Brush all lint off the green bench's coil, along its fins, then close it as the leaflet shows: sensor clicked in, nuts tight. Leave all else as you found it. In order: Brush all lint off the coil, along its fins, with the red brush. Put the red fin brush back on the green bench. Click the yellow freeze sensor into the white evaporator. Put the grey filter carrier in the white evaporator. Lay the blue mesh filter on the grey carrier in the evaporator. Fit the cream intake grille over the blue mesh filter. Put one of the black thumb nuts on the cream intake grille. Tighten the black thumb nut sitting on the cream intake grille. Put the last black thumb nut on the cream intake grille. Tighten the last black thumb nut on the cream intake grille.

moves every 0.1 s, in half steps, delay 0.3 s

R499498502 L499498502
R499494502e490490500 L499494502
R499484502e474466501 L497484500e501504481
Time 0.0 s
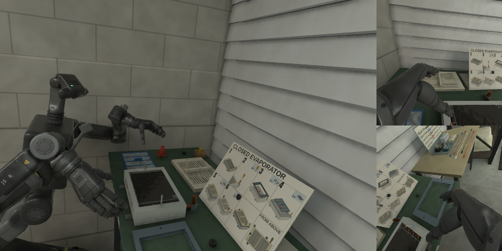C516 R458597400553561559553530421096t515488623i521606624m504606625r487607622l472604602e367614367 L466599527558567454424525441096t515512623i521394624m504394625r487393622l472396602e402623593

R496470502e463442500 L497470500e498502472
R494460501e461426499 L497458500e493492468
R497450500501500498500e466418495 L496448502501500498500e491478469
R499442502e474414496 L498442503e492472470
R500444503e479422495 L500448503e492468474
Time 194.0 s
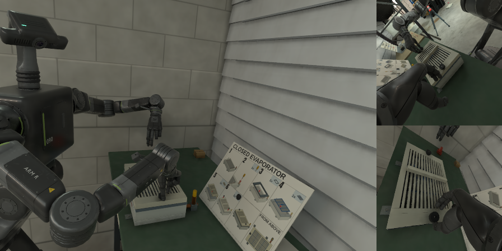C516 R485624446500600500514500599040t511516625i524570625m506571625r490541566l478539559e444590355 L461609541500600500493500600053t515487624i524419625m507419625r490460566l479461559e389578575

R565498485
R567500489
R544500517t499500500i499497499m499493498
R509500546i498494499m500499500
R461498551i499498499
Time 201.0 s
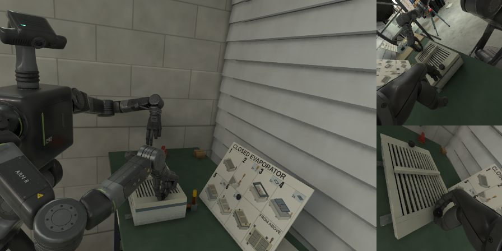C516 R487624442501600500552499585018t512531624i523563625m506565625r490541557l478541552e442591352 L460609541500600500493500600053t515487624i524419625m507419625r490460566l479461559e389579575

R502498494500538500500t510534485r500501499
R502498494500538500500
R502498494499538502500
R502498494499538502500e508502520
R502498494497538500500t512534485
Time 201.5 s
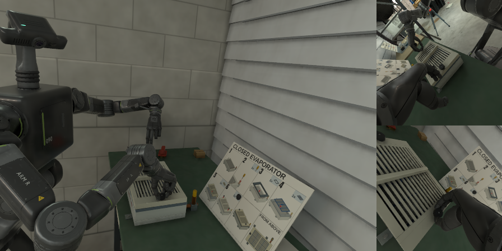C516 R487624443501600501576499565018t511531624i523562625m506565625r490543556l478541551e442594354 L460609541500600500493500600053t515487624i524419625m507419625r490460566l479461559e389579575

R502498494498538499500
R500498493500538500500
R500498493499532502500t513535484m499481491
hold
Rt514534485
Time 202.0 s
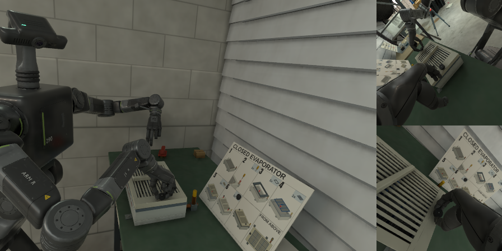C516 R487624443501600501593499538018t510531624i524562625m506565625r490543556l478541551e443596359 L460609541500600500493500600053t515487624i524419625m507419625r490460566l479461559e389578575

hold
Rt515535484
R500498497500500500500
hold
hold
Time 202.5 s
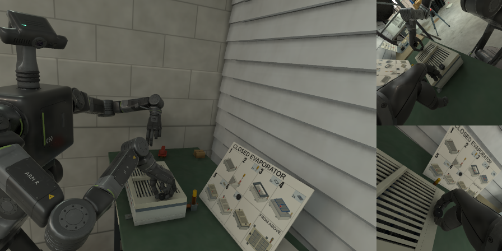C516 R487624443500600501596499528018t510531624i524562625m505565625r490543556l478541551e443597361 L460609541500600500493500600053t515487624i524419625m507419625r490460566l479461559e389578575

Rt516535484i497481493
R498498499500500500500
hold
hold
Rt506533485m501481491
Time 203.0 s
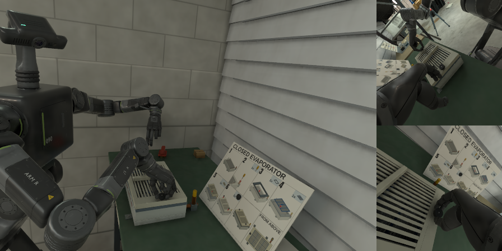C516 R487624443501600501596499529018t512530624i524562625m505565625r490543556l478541551e443597361 L460609541500600500493500600053t515487624i524419625m507419625r490460566l479461559e389578575

Rt494526487i498485493m501483492
Rt491512495i498484494m500484493
Rt491512494m499484493
Rt494511494
Rt493506495i497488495m499487494r499500501
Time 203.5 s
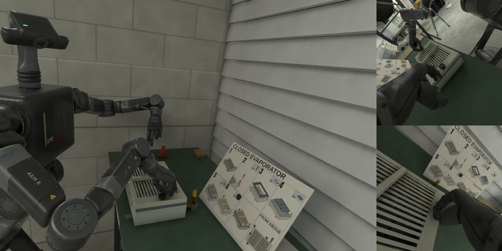C516 R489624444501600502596498529000t529552616i523557624m506560624r490543556l478541551e443597361 L461609542500600500493500600053t515487624i524419625m507419625r490460566l479461559e389578575

Rt492489503i498501499m499498498r500499502l501498502
Rt490471506i500514501m500509500r500498506l500499505
Rt489466508i501517502m501513501r500498509l501498507
Rt487462508m501512501
Rt485469504i500506500m500506500l501499504
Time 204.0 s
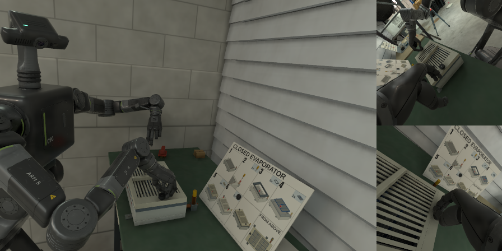C516 R488624444501600502596498529000t528550616i522561625m506563625r490542558l478540553e443597361 L460609541500600500493500600053t515487624i524419625m507419625r490460566l479461559e388578575

Rt494492501m500501500
Rt499504500i500500499r500500501l500500501
Rt502508500
Rt502506500
Ri500499500
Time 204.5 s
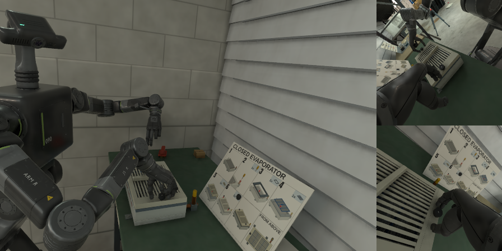C516 R487624443501600501596499529045t513514624i523574626m506574625r490540566l479539560e443597361 L460609541500600500493500600053t515487624i524419625m507419625r490460566l479461559e389579575

hold
hold
hold
R501498496497472500500t500502500i500499500m500499500
R500498493497440500500t500505499i500496499m500497499r500500499l500500499
R501498491500422500500t500501500i500499500m500499500r500499500l501500500
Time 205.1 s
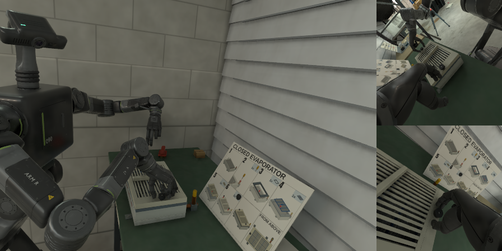C516 R487624443501600501596499529039t515520624i523573626m506573625r490540566l479539560e443597361 L460609541500600500493500600053t515487624i524419625m507419625r490460566l479461559e389578575

R499496494502420501500r500499500
R500496497500418500500r500500501
R500496497501418498500
R498498499501418498500
R500498497502424501500
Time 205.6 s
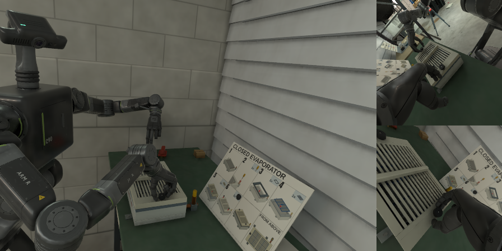C516 R488624442500600499561501580036t515521624i523572626m506572625r490540566l479539560e443591352 L460609541500600500493500600053t515487624i524419625m507419625r490460566l479461559e389578575

R498498499502450501500
Rr500500499
R498498499501496498500
hold
hold
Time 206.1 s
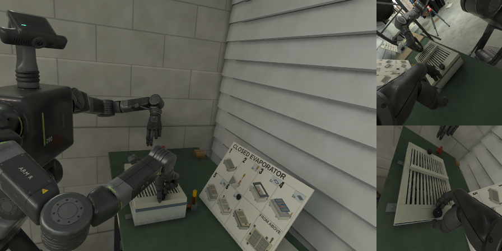C516 R488624442500600500514500599036t515521624i523572626m506572625r490540566l479539560e445588354 L460609541500600500493500600053t515487624i524419625m507419625r490460566l479461559e389578575

Rt500504500i500494500m500495500
hold
Rt500504500i500494500m500495500
Rt500504500i500494500m500495500
Ri500494500m500495500
Rt500503501i500499500m500495500
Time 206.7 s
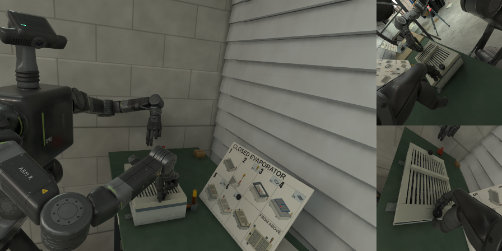C516 R488624442500600500514499599028t515524624i523567626m506568625r490540566l479539560e445588354 L460609541500600500493500600053t515487624i524419625m507419625r490460566l479461559e389578575

Rt500505499i500495498m500497498
R498498496t502519494i498489496m499491496r500500498l500500498
Rt503531488i497482494m499485493r500500497l500500497
Rt502524492i498486496m499488495r500500497
Rt502524491i498485495m500486494r500500497l501500497
